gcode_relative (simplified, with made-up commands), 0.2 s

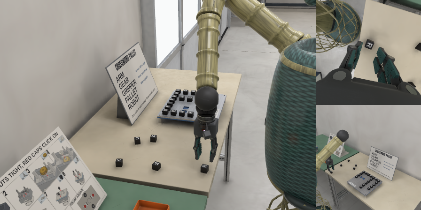R 395 96 74, 0 0 -100, 98 18 0, 42. Base. Camera -72 1139 833, 49 -76 -43, -85 -52 -4

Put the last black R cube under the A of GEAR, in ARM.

G91 G1 X-3.7 Y4.0 Z-12.6 A-0.3 B0.3 C-4.0 S42.1
